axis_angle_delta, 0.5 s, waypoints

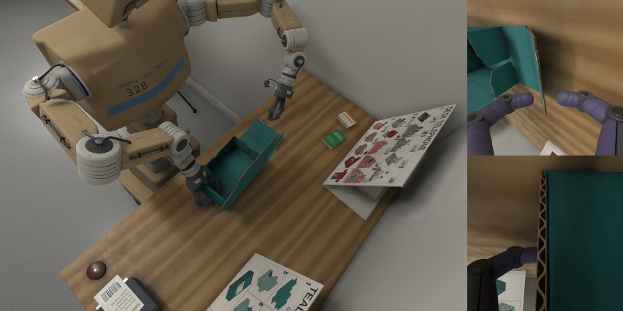R 510 -123 853, 64 4 -77, -4 100 2, 5, tips 0 -11 129, 0 10 128. L 473 254 903, 22 -63 -75, 4 77 -64, 25, tips 0 21 130, 0 -21 131. Base. Camera 694 -359 1755, -24 40 -88, 76 64 8

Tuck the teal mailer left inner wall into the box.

right position: 0.1 0.0 -0.9; rotation: 0.00 -1.00 0.01 2.0; gripper: 0.0; thumb: 0.0 0.6 -0.3; index: 0.0 -0.7 -0.4
left position: 0.0 -3.4 -3.0; thumb: 0.0 0.0 0.1; index: 0.0 0.0 0.0
base: 0.0 0.0 0.0
